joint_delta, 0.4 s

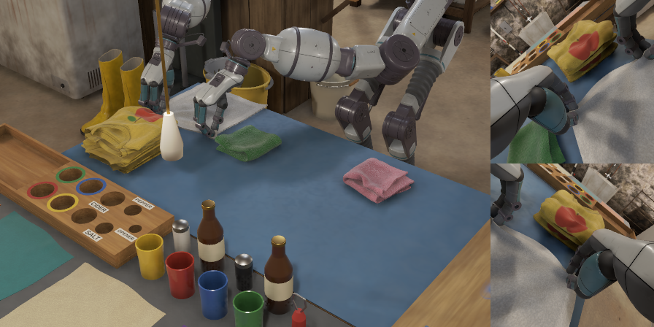R joints 116 36 -79 68 63 -57 30, 1015 -225 820, 3 0 -100, 99 12 3, 0, tips 23 51 149, 30 72 152, 6 72 152. L joints 103 10 -52 63 33 -73 31, 1008 -22 820, 3 0 -100, -99 15 -3, 1, tips 22 -51 150, 30 -71 152, 6 -73 152. Torso joints 292. Base. Camera 2213 1158 1805, -63 -55 -55, -65 76 -3

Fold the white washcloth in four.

R497502500503499501501499t501514495i499488496m500495499 L496502499505498499502499t502484495i499513496m500505500 B500500500
